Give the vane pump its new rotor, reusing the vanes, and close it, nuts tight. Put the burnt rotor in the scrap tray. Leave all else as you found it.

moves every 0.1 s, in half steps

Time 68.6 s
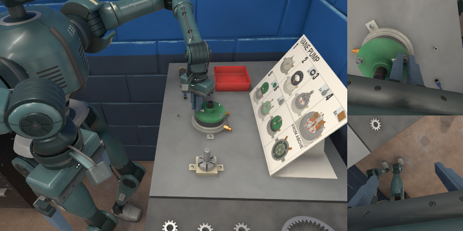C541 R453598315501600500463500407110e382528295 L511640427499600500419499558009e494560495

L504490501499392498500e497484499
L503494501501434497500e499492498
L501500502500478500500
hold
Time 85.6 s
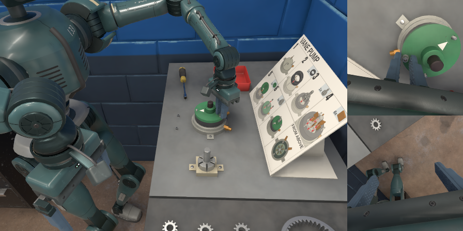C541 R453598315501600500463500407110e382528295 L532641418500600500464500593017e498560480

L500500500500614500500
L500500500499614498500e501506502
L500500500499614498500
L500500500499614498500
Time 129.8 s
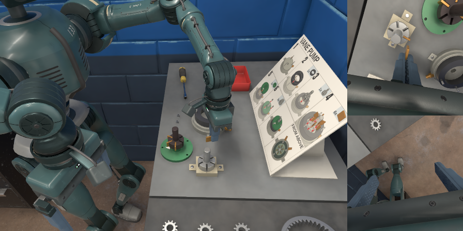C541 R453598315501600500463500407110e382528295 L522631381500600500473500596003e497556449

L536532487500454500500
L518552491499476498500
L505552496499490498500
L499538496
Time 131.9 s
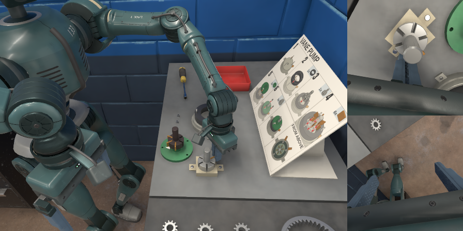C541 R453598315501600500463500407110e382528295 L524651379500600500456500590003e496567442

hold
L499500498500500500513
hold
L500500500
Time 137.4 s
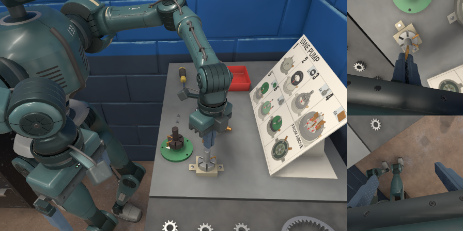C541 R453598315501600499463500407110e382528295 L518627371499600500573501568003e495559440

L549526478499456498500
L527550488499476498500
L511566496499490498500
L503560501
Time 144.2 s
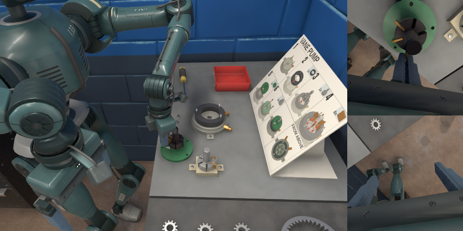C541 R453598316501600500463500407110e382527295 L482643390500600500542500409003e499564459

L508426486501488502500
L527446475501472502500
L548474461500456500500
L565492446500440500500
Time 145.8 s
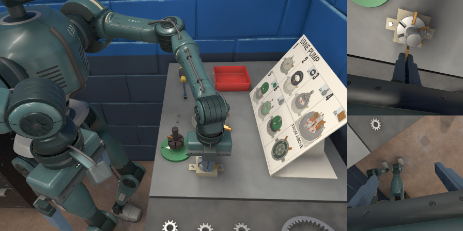C541 R453598315501600500463500407110e382527295 L515643363500600500600500493003e492571432

L502508506
L501510508
L500510506
L499512503
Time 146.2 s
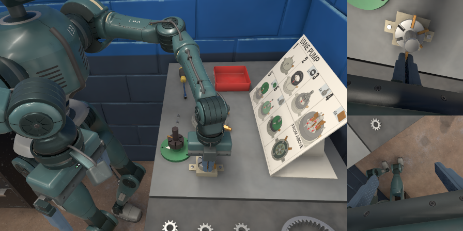C541 R453598316501600500463500407110e382527295 L515645364500600500600500493003e493572433

L498514501
L500514500
L500514500
L500514500
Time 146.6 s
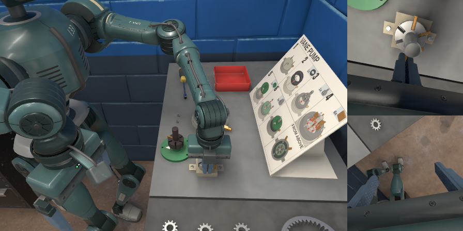C541 R453598315501600500463500407110e382527295 L515648364500600500600500493003e493573433

L501514502
L501512504
L499508504
hold
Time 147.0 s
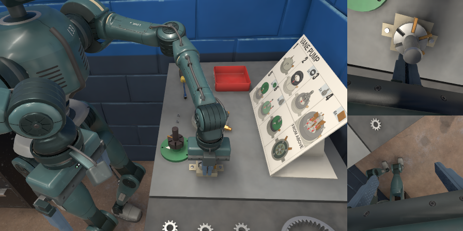C541 R453598315501600500463500407110e382527295 L515650365500600500600500493003e493575434

L501502502
hold
hold
L501502502500500500513
hold
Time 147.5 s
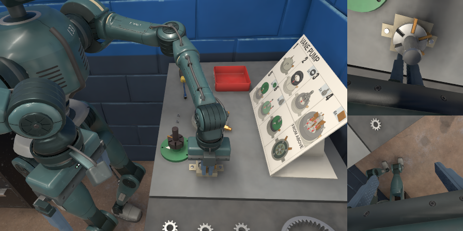C541 R453598315501600500463500407110e382527295 L515651365500600500600500493012e493575434

hold
hold
L498488494
L499468485e495478491
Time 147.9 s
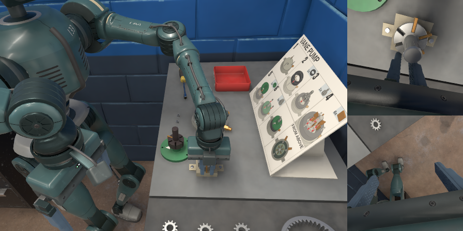C541 R453598316501600500463500407110e382527295 L515649365500600500600500493016e493575434

Re501498502 L496442489500508500500e499462498
L489418506500520500500e508450516
L480404527500540500500e515440546
L466398542500562500500e517438558
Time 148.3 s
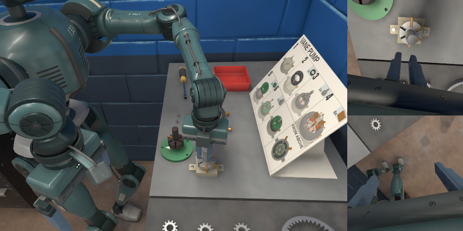C541 R453598315501600500463500407110e382527296 L511630367500600500596500471016e494564437

L453406553500584500500e515442569
L447416564500602500500e512452574
L443440572500610500500e510466579
L441468573500612500500e509484576
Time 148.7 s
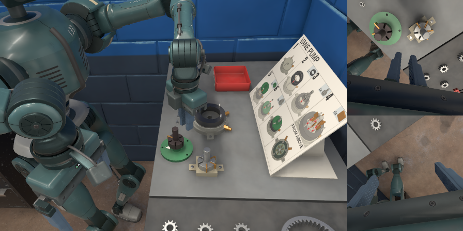C541 R453598315501600500463500407110e382527296 L499614381500600499548499412016e497553454

L441498573500612500500e508504569
L441524573502612499500e508516567
L446548567502604499500e507530555
L454570555500590500500e506540540
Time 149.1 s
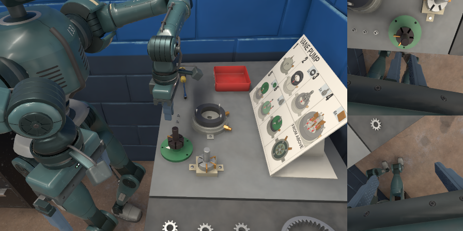C541 R453598316501600500463500407110e382527296 L487621396501600500470500405016e499556468

L465586543501570502500e505544526
L478588527501546502500e504546511
L490576512500524500500e504536505
L501554502e502524495
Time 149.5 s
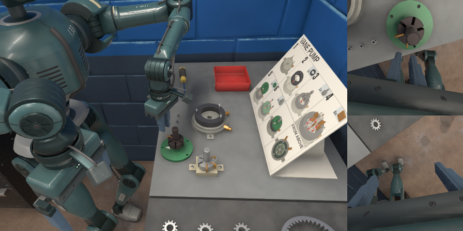C541 R453598315501600500463500407110e382527296 L483639401500600500442500418016e500565472

L506530498e501516491
L503512497500500500500
hold
hold
hold
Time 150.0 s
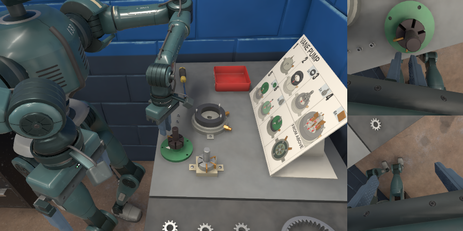C541 R453598315501600500463500407110e382527295 L483642401500600500442500418016e500567471

L500506500
L501514497500498500500
L501516497
L499516498
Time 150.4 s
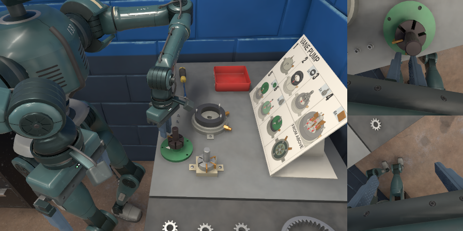C541 R453598315501600500463500407110e382527295 L484644400500600500443500418016e500569471

L501518497
L503520497
L503512497
L502504499
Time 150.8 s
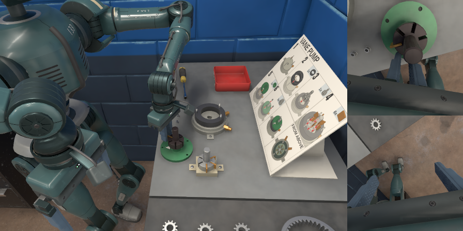C541 R453598315501600500463500407110e382527295 L484648400500600500443500418016e500571470

hold
L500500500500500500484
L500500500
hold
hold
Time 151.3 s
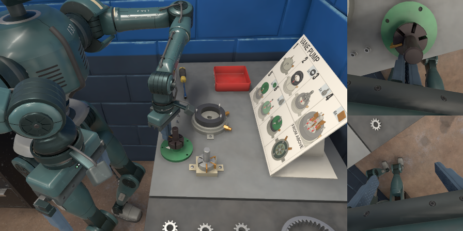C541 R453598315501600500463500407110e382527295 L484648400500600500443500418003e500571470

hold
hold
L493478505
L486454509
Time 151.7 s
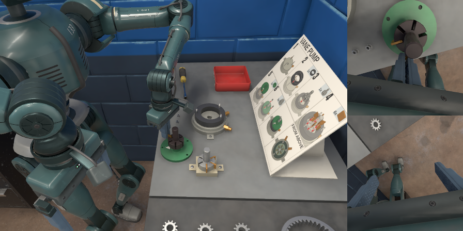C541 R453598315501600500463500407110e382527295 L483644400500600500443500418003e500570470

L489428506500498500500
L497412499500496500500
L510416486501484502500e495454498
L521434469501470502500
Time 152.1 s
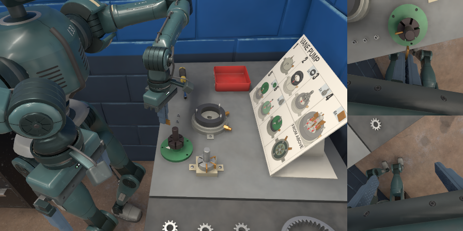C541 R453598316501600500463500407110e382527296 L484627399500600499451499413003e499561472

L536462446503452501500
L549492429502436499500
L555522418500424500500
L560544414498418501500e495522417
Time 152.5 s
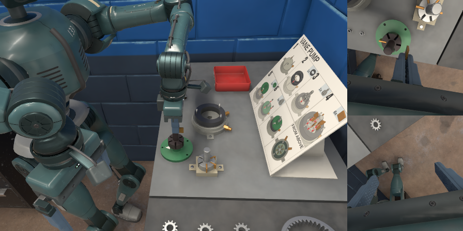C541 R453598315501600499463500407110e382528296 L495627383499600501499501400003e499560459

L556566420499424498500
L548578433499438498500
L537568455497456499500
L526548473497472499500
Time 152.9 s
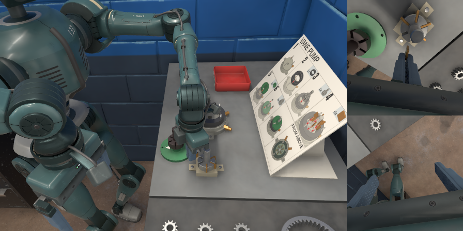C541 R453598315501600500463500407110e382527296 L504641370499600500540500409003e497569444

L512524487499486498500
L503508497
hold
hold
hold
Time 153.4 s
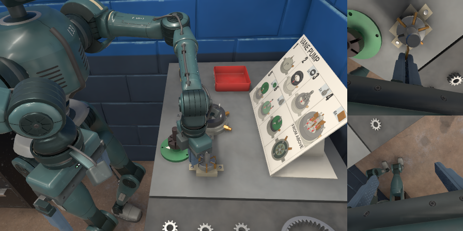C541 R453598316501600500463500407110e382527296 L505643369500600500544500410003e496571442

L505508502
L510516505
L510518503
L504518501
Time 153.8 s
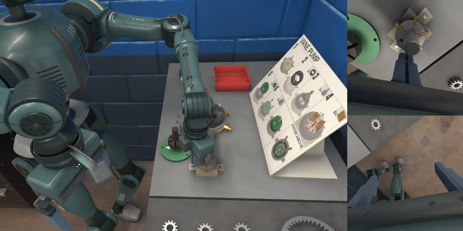C541 R453598316501600500463500407110e382527296 L507646370500600500544500410003e496572442

L500516500
L500514500
L500512500
L500512500
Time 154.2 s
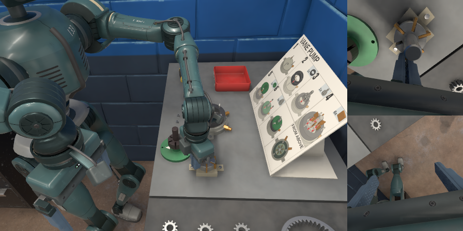C541 R453598315501600500463500407110e382527296 L507649370500600500544500410003e496574442

L503512501
L505510502
hold
hold
hold
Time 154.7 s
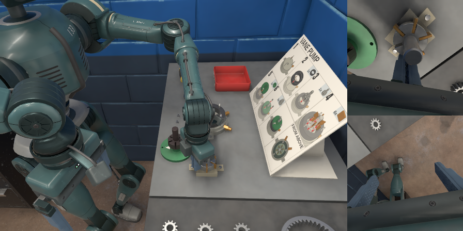C541 R453598315501600500463500407110e382527296 L507651370500600500543500410003e496576442

L503502501500498500513
hold
L500500500500500500500
hold
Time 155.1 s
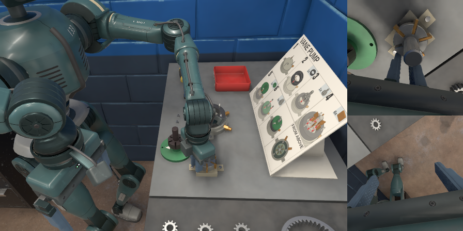C541 R453598316501600500463500407110e382527296 L508651370500600500544500410016e496576442

L497496499
L490478497500502500500e501480496
L486456497500506500500
L486430507500520500500
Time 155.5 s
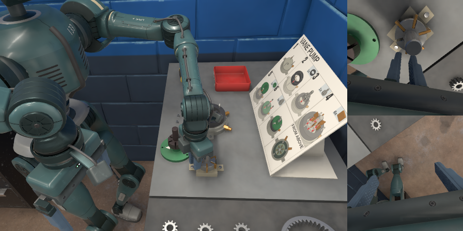C541 R453598315501600499463500407110e382527295 L506646370500600500542500409016e496572442

L489414523500540500500
L487418539500564500500
L481438554500584500500e510462556
L480466563500600500500e509476565
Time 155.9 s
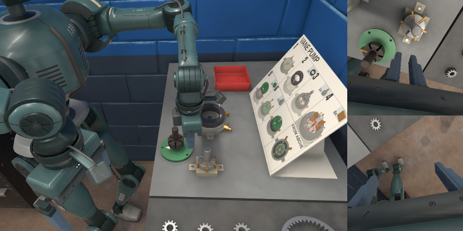C541 R453598315501600500463500407110e382527295 L502629378500600500498500400016e498563452

L478490568500608500500e508492567
L478500568500612500500e506500568
L478502568500612500500e503502565
L478502568502610499500e500506564
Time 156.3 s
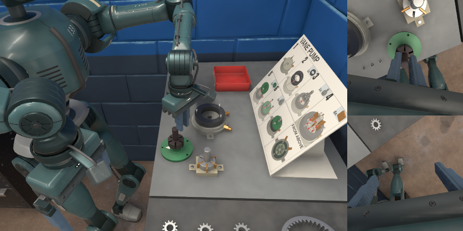C541 R453598315501600500463500407110e382527296 L497628393500600500424500435016e500562467

L478502563501604497500e497502561
L483506553500588500500
L490514542500566500500e496522542
L494516525500534500500e498526524
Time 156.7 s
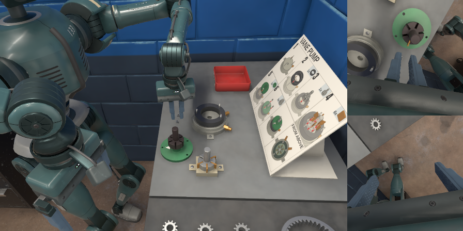C541 R453598316501600500463500407110e382527296 L494629405500600500400500497016e499564479

L499510509e499512504
L501504502e499496498
L500500500502500499500e501498496
L500500500e501504497
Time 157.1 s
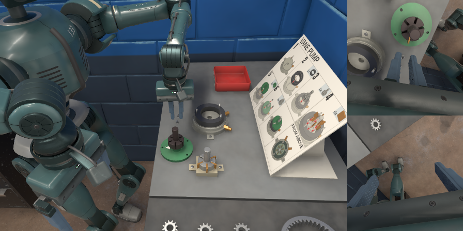C541 R453598315501600500463500407110e382527296 L493630406501600500400501501016e499565480

hold
hold
L499508498
L497520497498500501500
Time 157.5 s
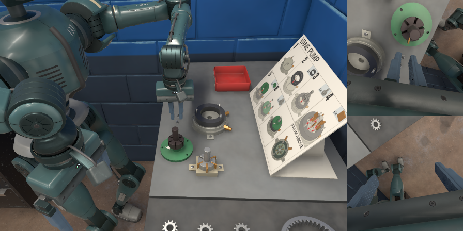C541 R453598315501600500463500407110e382527295 L493631406501600500400501501016e499566480

L495536498
L492548496
L494548496500498500500
L497542497
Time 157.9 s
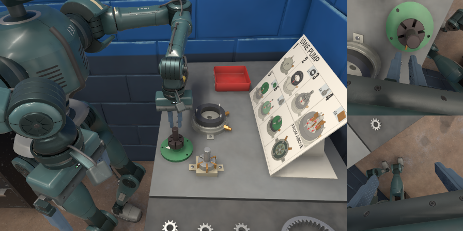C541 R453598315501600500463500407110e382527296 L492640405500600500400500500016e499571478

L499530496
L499518498e501500497
L499518498
L501518496
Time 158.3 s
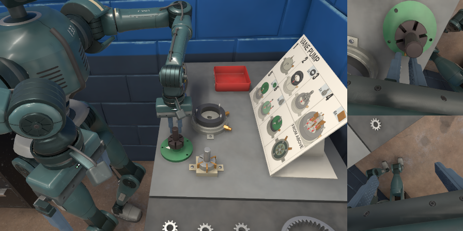C541 R453598315501600500463500407110e382528296 L492646405500600500400500500016e499573477

L501512496
hold
hold
L500500500500500500484
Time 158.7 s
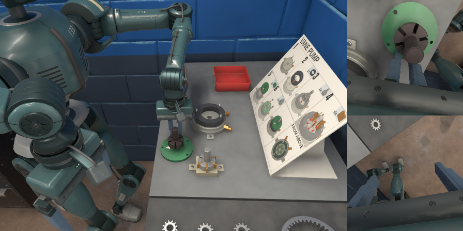C541 R453598315501600500463500407110e382527296 L492647404500600500400500500016e499574476

hold
hold
hold
hold
hold
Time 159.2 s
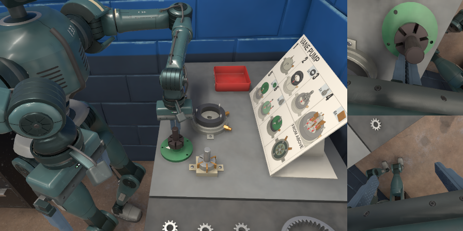C541 R453598316501600500463500407110e382527296 L492647404500600500400500500003e499574476

L499478509
L500454517
L501428515
L501412504501498502500
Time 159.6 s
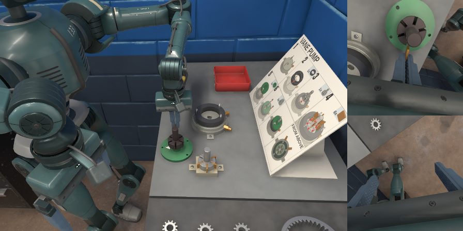C541 R453598316501600500463500407110e382527296 L492638406500600500400500500003e499570480

L507416489501488502500
L512434474500472500500
L525464452500448500500e504478454
L535492432501428502500e506486434
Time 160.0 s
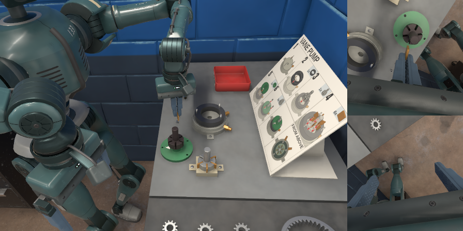C541 R453598316501600499463500407110e382527296 L495624401500600500403500477003e499563475

L539520422501414502500
L541544419500412500500
L535566434499428498500
L525578452499448498500
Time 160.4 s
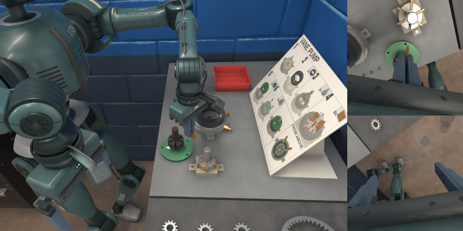C541 R453598315501600499463500407110e382527296 L504632384499600500433500425003e500567458

L516568473497470499500
L509546488497490499500
L505524496499498498500e499504492
L502508499e499496498
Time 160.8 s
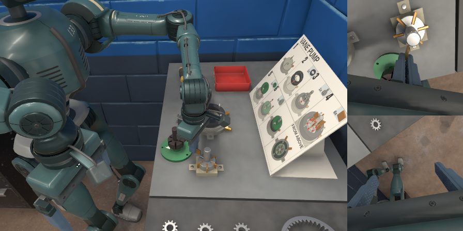C541 R453598316501600499463500407110e382527296 L506643381500600500444500417003e499572454

hold
hold
L506508498500502500500
L509516495
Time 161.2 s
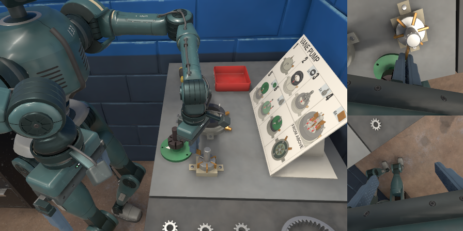C541 R453598316501600499463500407110e382527296 L507643381500600500444500417003e499573454

L505518496500502500500
L501516497
L500514500
L500516500
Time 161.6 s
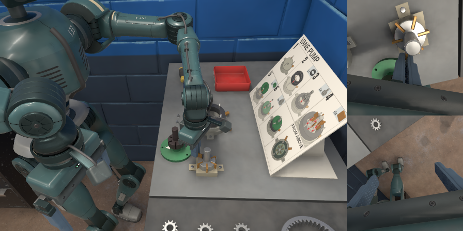C541 R453598316501600500463500407110e382527296 L507647380501600500443500418003e499575452

L502514499
L502512499
L501510497
L503510497
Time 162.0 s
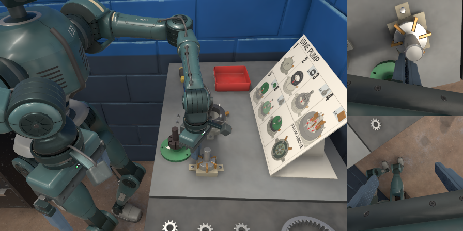C541 R453598316501600500463500407110e382527296 L508650380500600500443500418003e499576452

hold
hold
L500502500500500500513
hold
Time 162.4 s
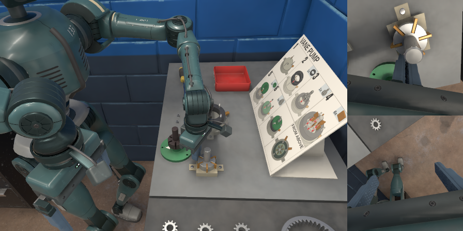C541 R453598316501600500463500407110e382527296 L508651380500600500443500418006e498577452

hold
hold
L500496500
L493478505
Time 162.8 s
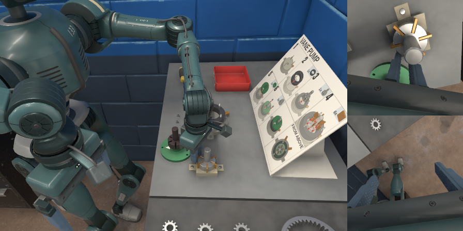C541 R453598315501600500463500407110e382527296 L508651380500600500443500418016e498577452

L488456509
L490432508e506460515
L497418503501500502518e502456510
L505436496501496502500e499466498
